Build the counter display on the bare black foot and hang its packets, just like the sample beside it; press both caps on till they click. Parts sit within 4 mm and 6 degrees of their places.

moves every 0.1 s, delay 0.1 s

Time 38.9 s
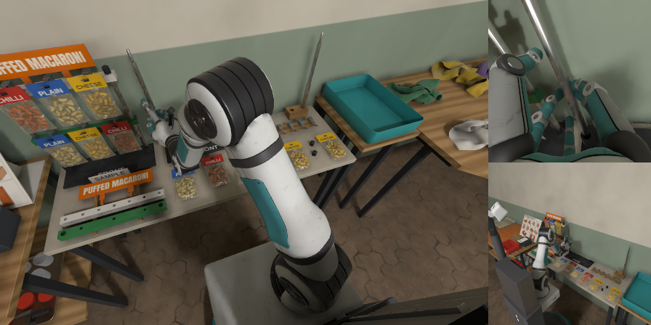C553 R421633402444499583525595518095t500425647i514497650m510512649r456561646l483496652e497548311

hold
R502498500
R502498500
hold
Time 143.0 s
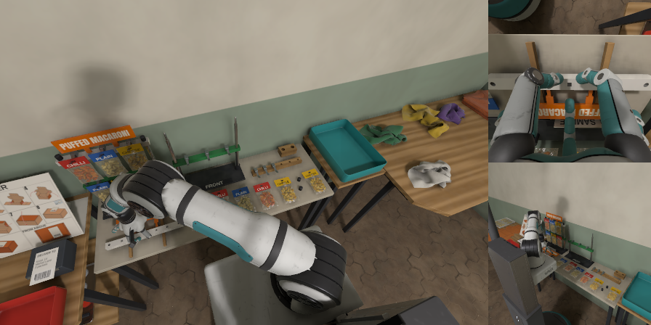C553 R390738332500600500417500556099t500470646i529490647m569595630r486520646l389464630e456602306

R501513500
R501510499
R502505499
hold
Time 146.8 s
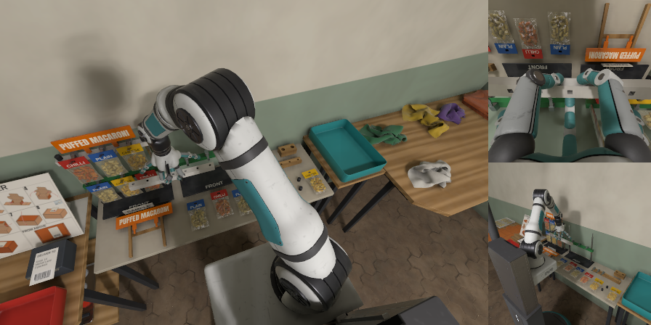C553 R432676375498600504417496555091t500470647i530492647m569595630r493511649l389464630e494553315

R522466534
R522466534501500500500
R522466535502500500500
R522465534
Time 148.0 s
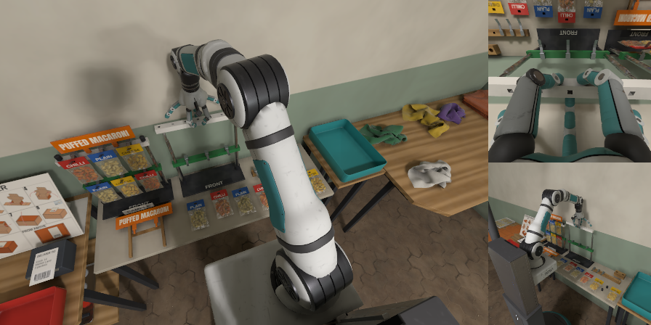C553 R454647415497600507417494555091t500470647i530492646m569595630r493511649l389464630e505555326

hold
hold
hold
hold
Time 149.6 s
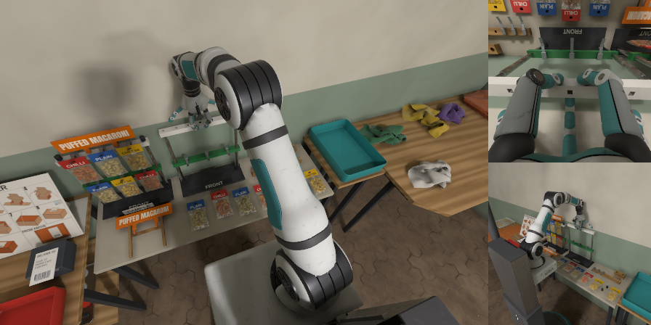C553 R454653417501600507417497555091t500470647i530492647m569595630r493511649l389464630e503558329

R501498499
hold
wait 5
R502508499
R502517499
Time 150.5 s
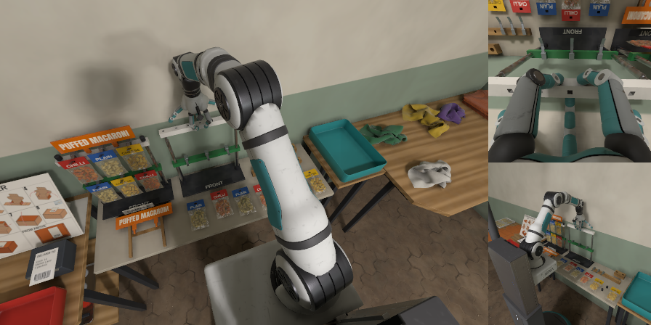C553 R454655417501600508417497555091t500470647i530492646m569595630r493511649l389464630e503559329

R502517499
R501512499
R501506499
hold
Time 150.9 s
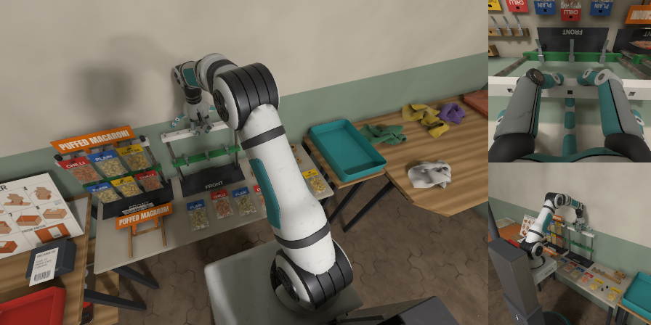C553 R454661417501600508417497555091t500470647i530492646m569595630r493511649l389464630e502560330

hold
hold
Rt500486500i510497500r494509501
Rt500479498i515495499r493510500
Rt500474497r493510500
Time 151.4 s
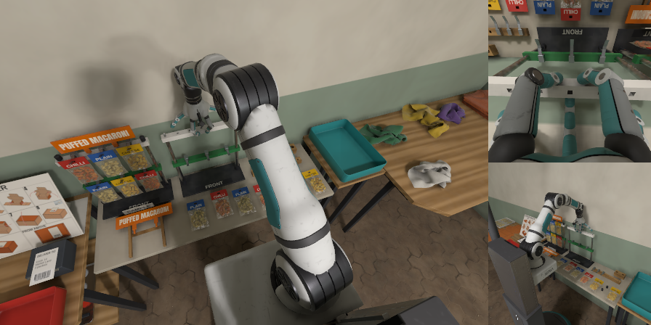C553 R454661417501600508417497555101t500460647i536490646m569595630r490515648l389464630e502560331

Rt500495499i507497500
Rt500509501i497500501r499501500
Rt500514502i493501501r501498499
Rt500510501
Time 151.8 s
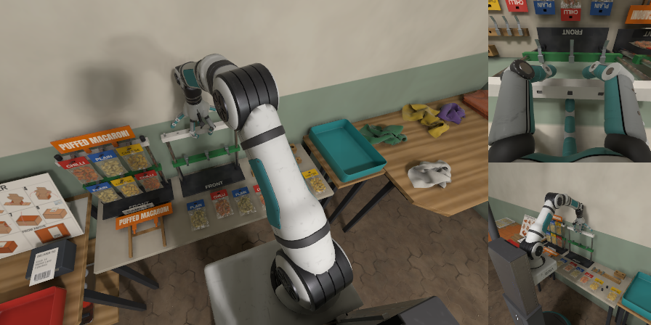C553 R454661417501600508417497555106t500458647i540488647m569595630r486520648l389464630e502560331

Rt500505500i495501500
Rr500499499
hold
hold
R502487498t500505500i564479493m482475517r497504500l499500500
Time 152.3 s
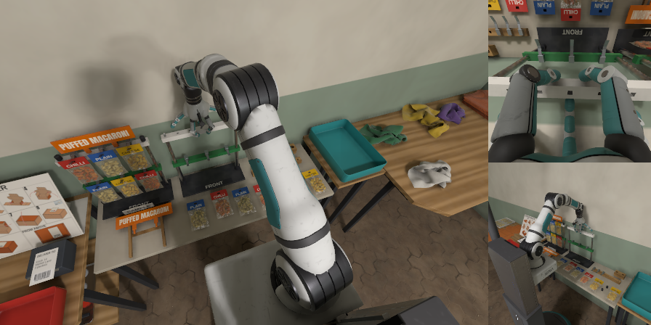C553 R454661417501600508417497555102t500463647i535489646m569595630r487518647l389464630e502560331

R504476494t500506500i578474483m480472517
R509473482t500506500m481473514l499500500
R517478470500499500500t500506500m488483505
R530489472501495500500m492489501
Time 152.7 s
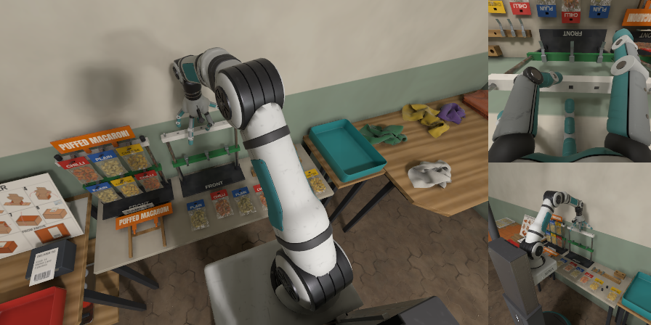C553 R456653414501600508417497555081t500468647i604466637m551570645r485521647l387463629e504555326

R542502481501491500500m493490500
R548513489500489500500m493491500
R549518494500488500500m493491500
R547523498501488500500m493491500
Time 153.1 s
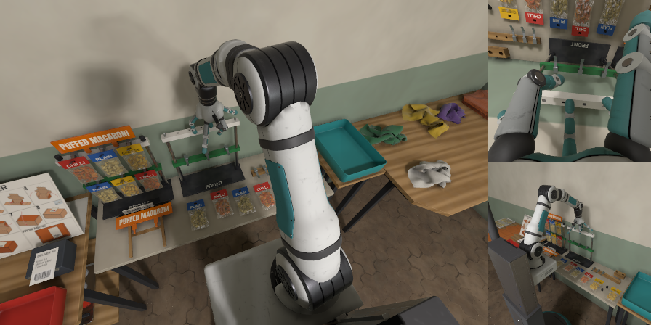C553 R474655405499600509410496543066t500473647i611464631m540556647r484522647l387463629e515544318

R544527501501488499500m493491500
R541530505501488499500m493491500
R539533508502488500500m493490500
R537536510502488500500m493490500
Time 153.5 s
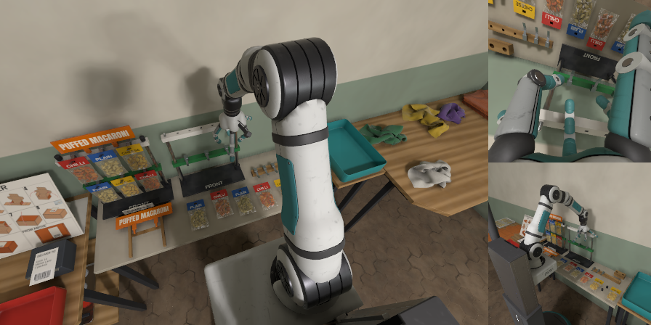C553 R491665406498599510404495528059t500473647i611464631m533546647r484522647l387463629e519545320

R535536511501488499500m493490500
R534537512501488499500m493490500
R534537513502488500500m493490500
R534537513502488500500m493490500
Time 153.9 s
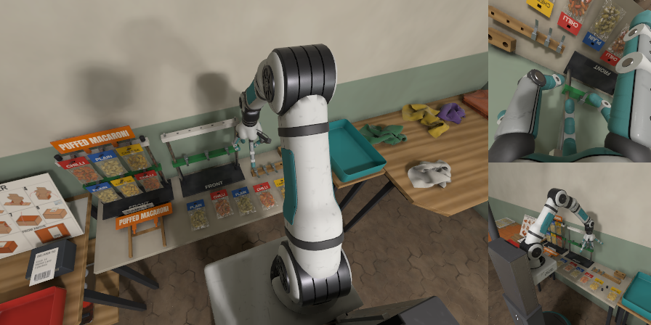C553 R506682412497599511401495510049t500473647i611464631m525535647r484522647l387463629e524551330

R533537512502488500500m493490500
R533537512502488500500t500504499m499498499r502498499
R533537512502488500500t500511495i499500501m497495497r505493496l503501502
R533537512502488499500t500499500i502499498m498497500r500501500l501500500
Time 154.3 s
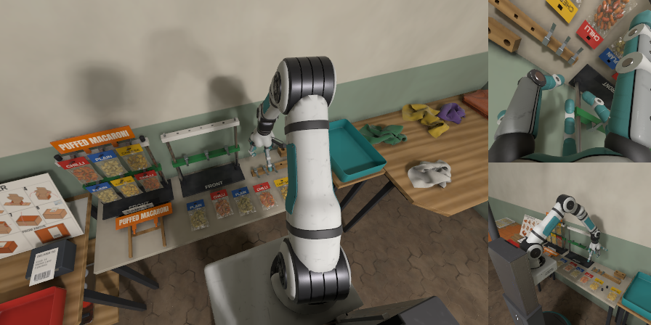C553 R520698418494599513401495491040t500473647i611464631m518525647r484521647l387463629e530562340

R533537512502489499500t500496501r498502501l499500499
R532536512501489500500
R530535511501489500500i501500499
R521531510502492500500
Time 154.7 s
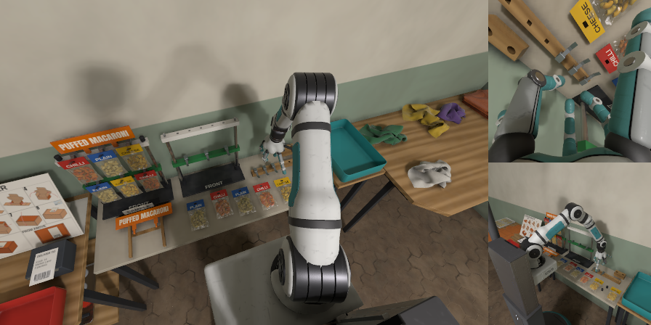C553 R536717424492599513404495471038t500473646i613463629m516522647r484521647l387463629e539579352

R511527508502496500500
R503520506501498499500
R500513504
R499506501i502499498
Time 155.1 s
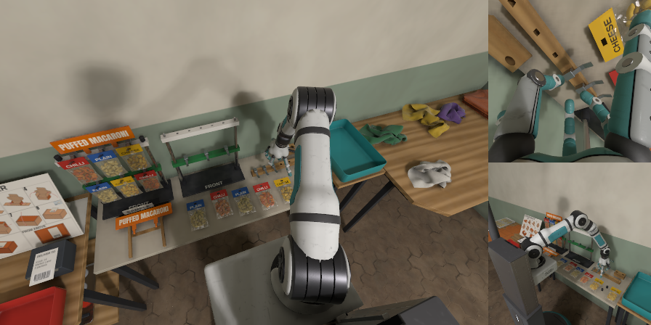C553 R540728427491599513406496465038t500473646i611464631m516522647r484521647l387463629e541586355

hold
hold
Ri501500499
hold
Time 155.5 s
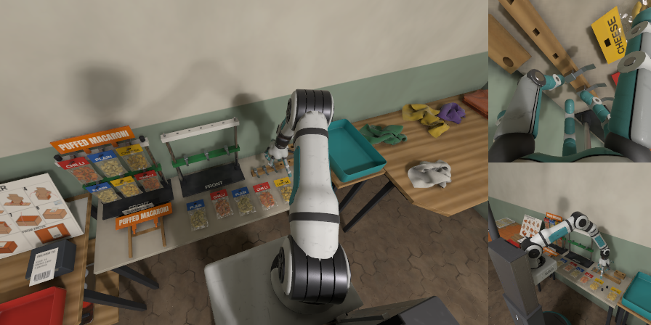C553 R540729428491599514406497465038t500473646i613463629m516522647r484521647l387463629e541588355

hold
R499499500
hold
Ri502499498
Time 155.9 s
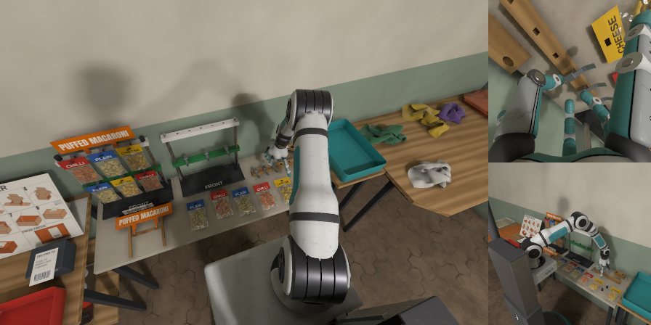C553 R539729428491599514406497465038t500473646i611464631m516522647r484521647l387463629e541588355

hold
hold
Rt500503500i501500499m498498500r501498500
Rt500508497i499501501m495494497r505494497l502500502
Rt500501500i500500499m499499500r501499500l501500500
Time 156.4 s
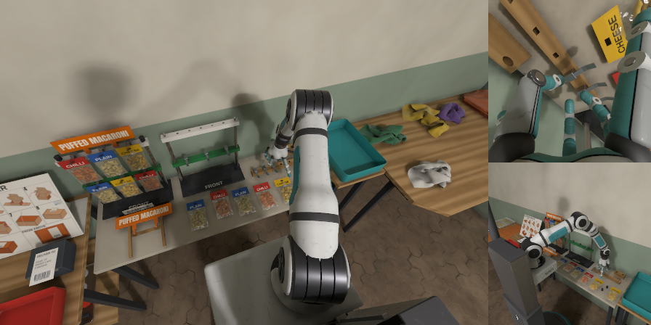C553 R539729428491599514406497465033t500476646i612464630m515520646r485520646l387463629e541588356

Rt500504498i501500499m497496498r503496498l501500501
Rt500497502i504499497m501502501r499502501l500500499
Rm501501501l497499497
Ri502499498l497499497
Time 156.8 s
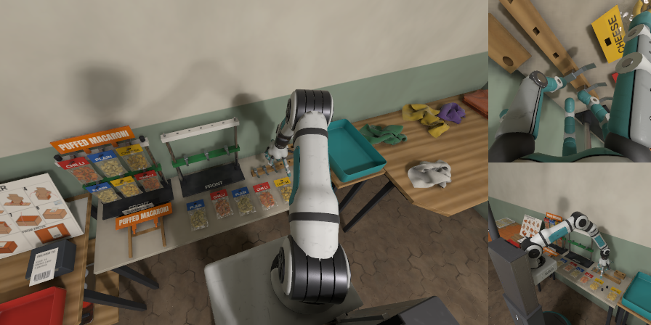C553 R539729428491599514406497465030t500477646i611464631m513518646r487518646l389464631e541588356

hold
hold
R499509500
R499518501500501500500
R499522502
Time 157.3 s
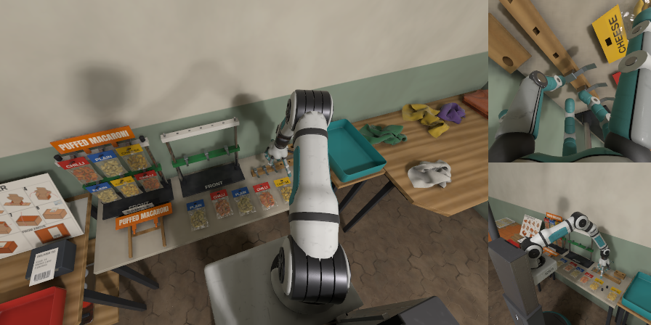C553 R539732429491599513406497465033t500475647i613463629m514519647r486520646l388464630e541592357

R499520502
R499516501
R500510500
R500505499
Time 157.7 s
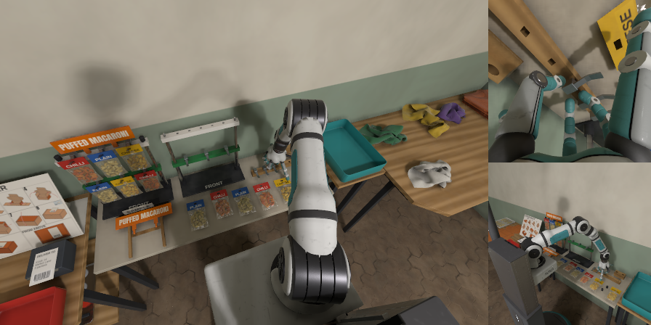C553 R539740429492599513406497466033t500475647i613463629m514519647r486520646l388464630e541597358

hold
hold
hold
Rt500504500m498497500r501498500l499500499
Rt500508500m496494500r503495500
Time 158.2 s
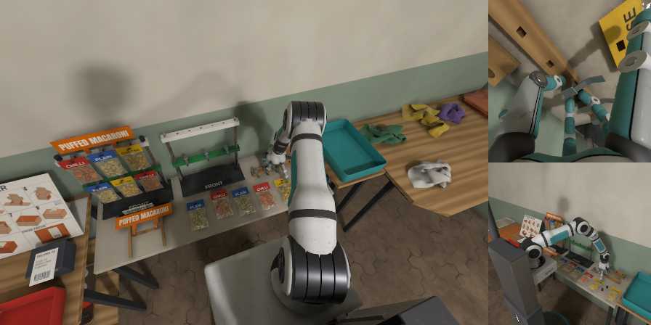C553 R539742429492599514406497466033t500475647i613463629m514519647r486520646l388464630e541599359

Rt500510500m494492500r505492500
Rt500506500m497496500r506491500
Rt500504500m496495500r503496500
Rt500510494m495493495r504494495
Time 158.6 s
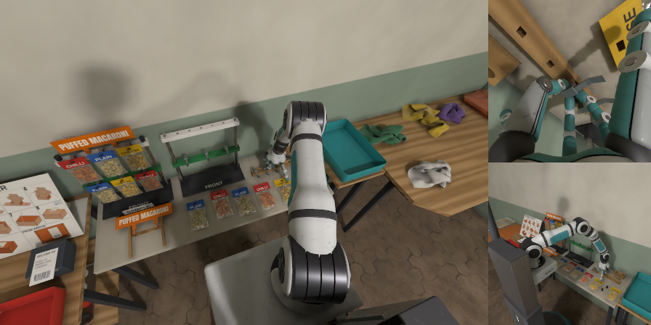C553 R539741430492599514406497466019t500483648i613463629m510514647r490514648l389464631e541599359

Rt500527481i497501502m486480484r513482484l501500501
Rt500539465i494502505m480471471r519472472l504501503
Rt500539464i494502505m481469471r518471473l507502505
Rt500540461i494502505m481468468r518469471l507502505
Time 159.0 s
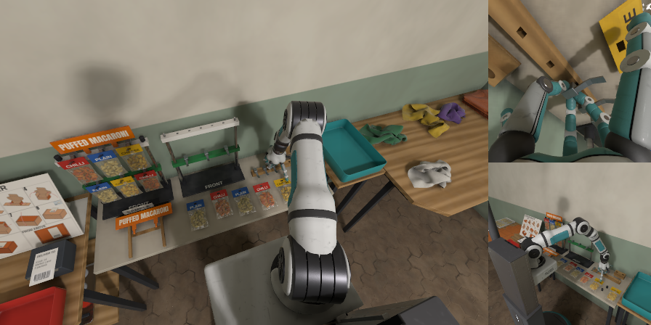C553 R539742429492599514406497466013t500486646i609465633m506513645r494513645l392465634e540599359

Rt500540461i494502505m482467468r517468470l506502505
Ri494502505l506502504
Rt500540461i494502504l506502504
R500494498i494502504m483466467l505502503
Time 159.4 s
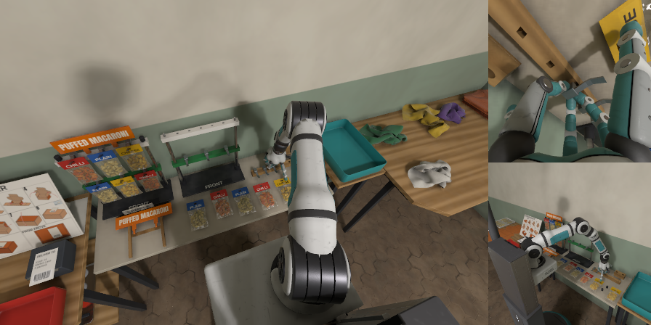C553 R539742429492599514406497466013t500486645i602467638m506513645r494513644l400467639e540599359

R500485498i495502503r516468470l506502503
R500478498i495502503l506502503
R500477498
R500480498i496501502r515467470l505502503
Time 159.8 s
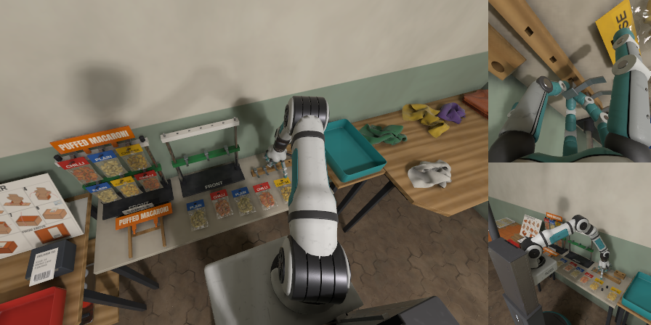C553 R539735429492599514406497466013t500486645i596469642m506513645r494513644l407470643e540594357

R500485499
R500491499t500540460i497501501m484465468r515467471
R500496499i497501501
Ri497501501m485465468l501500500
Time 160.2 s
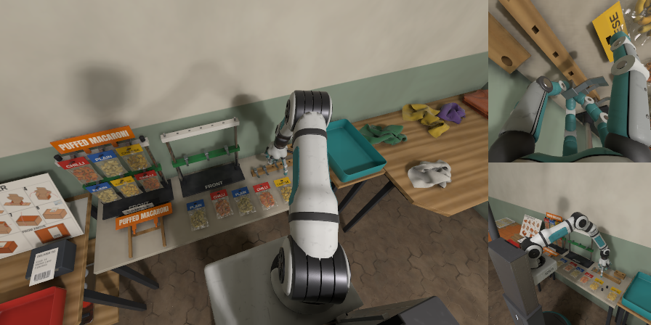C553 R539730429492599514406497466012t500486645i592470644m506512645r494512644l410471645e540589356

hold
Rr514468472
Rm485466469l507502501
Rl524508507
Rl529509507
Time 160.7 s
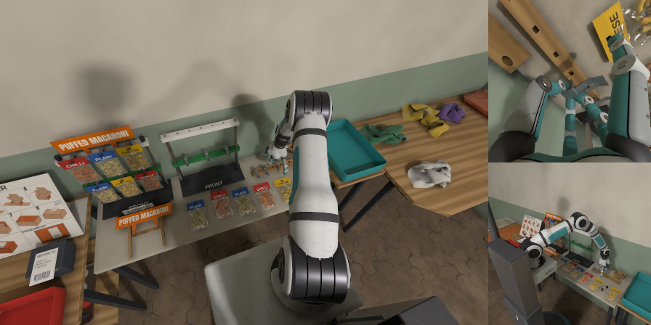C553 R539730429492599514406497466012t500485645i590471645m506512645r494512644l413472646e540589356

Rl529509505
Rl529509501
Rl529509498
Rl527509496
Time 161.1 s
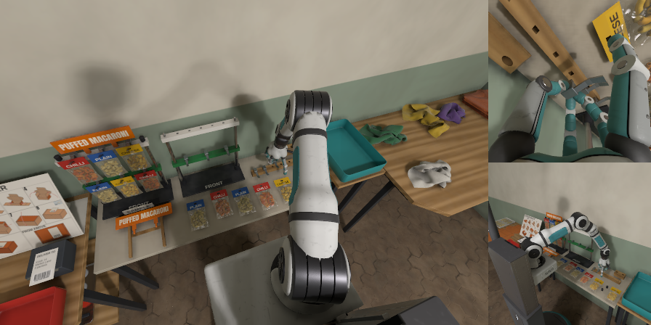C553 R539730429492599514406497466012t500485645i590471645m506512645r494512644l446482652e540589356

Rl520507495
hold
hold
R492491495
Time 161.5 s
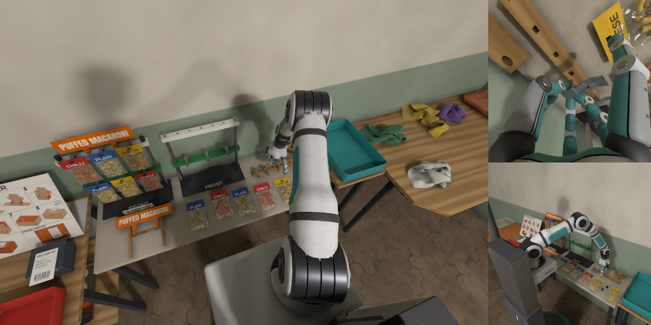C553 R539730429492599514406497466012t500485645i590471645m506512645r494512644l473491648e540589356

R483482489
R474475485
R469471482
R465467480
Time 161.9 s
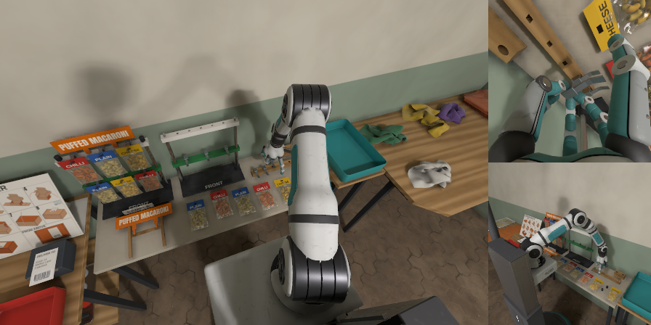C553 R532724425492599514406497466012t500485645i590471645m506512645r494512644l475492647e537582353

R464466479
R465467479500500500500
R465467479
R465466480
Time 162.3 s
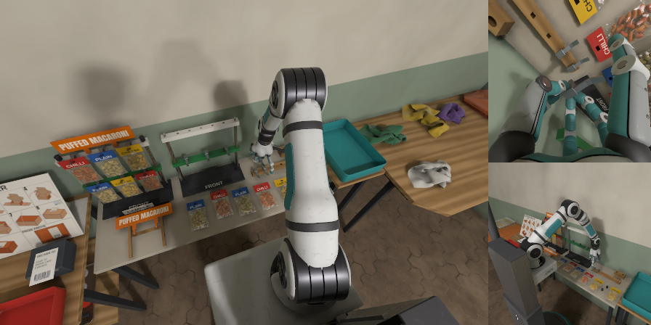C553 R515708415492599514406497466012t500485645i590471645m506512645r494512644l475492647e526564342

R465466480
R465467480
R465467480
R465467480500500499500
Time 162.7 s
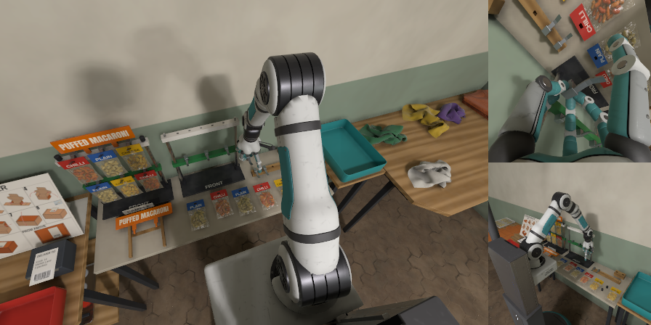C553 R501695407492599514406497466012t500485645i590471645m506512645r494512644l475492647e522556334

R465467479
R465467481
R465466483
R464466486
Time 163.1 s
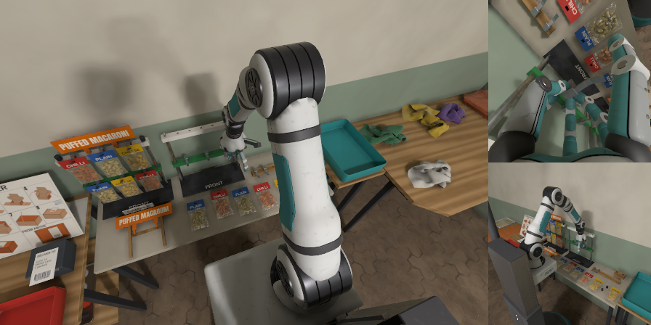C553 R486681399493599515406499466012t500485645i590471645m506512645r494512644l475492647e517547322

R462467490500499500500
R461468496
R460468500
R460469505
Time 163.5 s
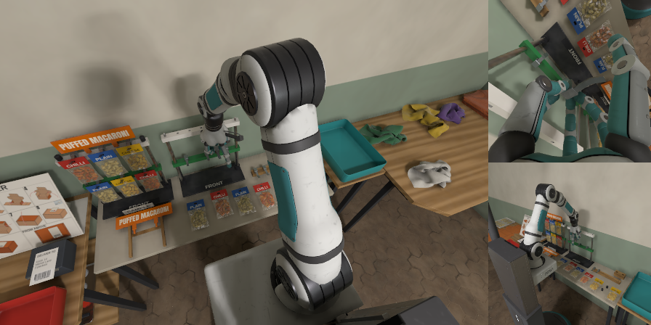C553 R467665395494599515406499466012t500485645i590471645m506512645r494512644l475492647e512543313

R460470509
R460471512500500500500
R460471514
R461472514
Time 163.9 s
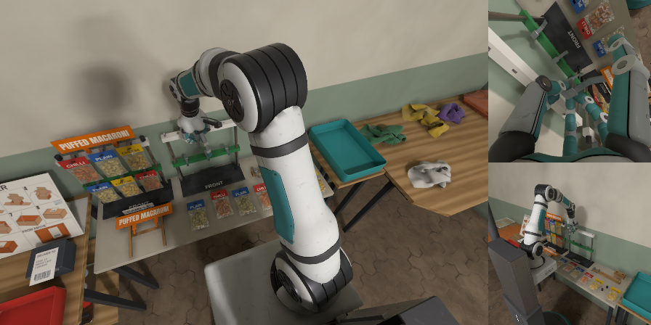C553 R451654398494599515406499466012t500485645i590471645m506512645r494512644l475492647e507545314

R463474514500500500500
R471485513
R479498513
R489507511
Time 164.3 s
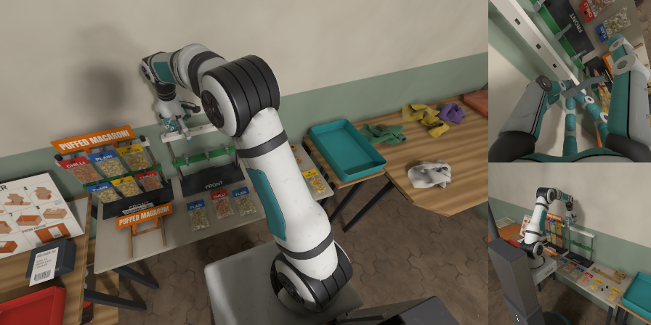C553 R434644404495599515406500466012t500485645i590471645m506512645r494512644l475492647e499552319

R497509507
R501505503
hold
hold
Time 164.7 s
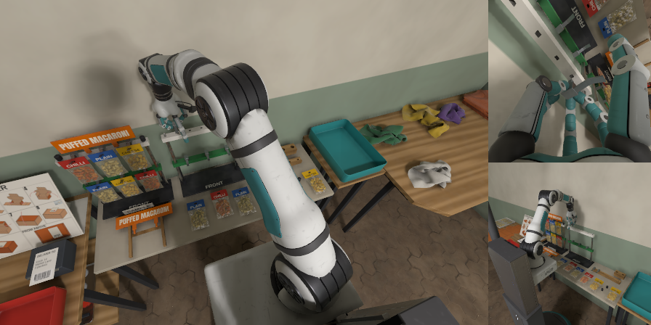C553 R431647407495599514406500466012t500485645i590471645m506512645r494512644l475492647e496556322

hold
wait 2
R503499500
hold
R502498499
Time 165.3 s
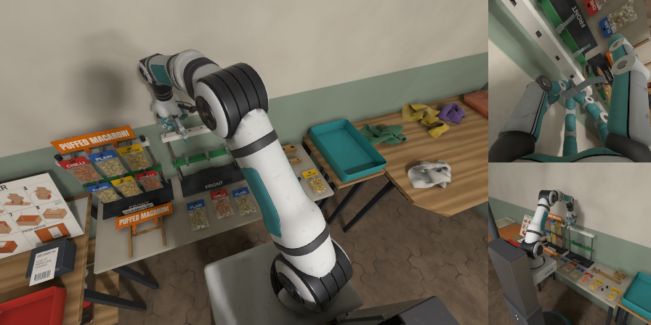C553 R431647408494599515406500466012t500485645i590471645m506512645r494512644l475492647e496556322

hold
hold
hold
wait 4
R501504500
